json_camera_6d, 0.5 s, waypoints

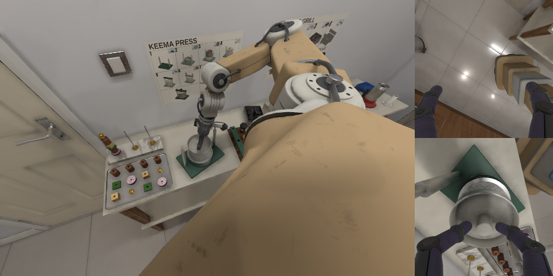R -34 17 653, -20 59 78, -12 78 -61, 36, tips 0 -27 146, 0 26 147. L -508 381 100, 0 62 79, 56 -65 51, 126, tips 0 75 146, 0 -74 147. Base. Head -56 52. Camera 660, 0 -62 -79
{"right": {"position": [-0.034, 0.017, 0.653], "rotation": [0.972, 0.218, 0.091, -0.117, 0.781, -0.613], "gripper": 0.036, "thumb": [0.000, -0.027, 0.146], "index": [0.000, 0.026, 0.147]}, "left": {"position": [-0.508, 0.381, 0.100], "rotation": [-0.831, -0.438, 0.344, 0.557, -0.653, 0.514], "gripper": 0.126, "thumb": [0.000, 0.075, 0.146], "index": [0.000, -0.074, 0.147]}, "base": [0.000, 0.000, 0.000], "head": [-0.980, 0.903]}

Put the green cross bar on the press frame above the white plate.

{"right": {"position": [-0.034, -0.032, 0.592], "rotation": [0.972, 0.218, 0.092, -0.117, 0.781, -0.613], "gripper": 0.036, "thumb": [0.000, -0.027, 0.145], "index": [0.000, 0.026, 0.147]}, "left": {"position": [-0.508, 0.382, 0.100], "rotation": [-0.831, -0.438, 0.344, 0.557, -0.653, 0.513], "gripper": 0.126, "thumb": [0.000, 0.075, 0.146], "index": [0.000, -0.074, 0.147]}, "base": [0.000, 0.000, 0.000], "head": [-0.979, 0.903]}
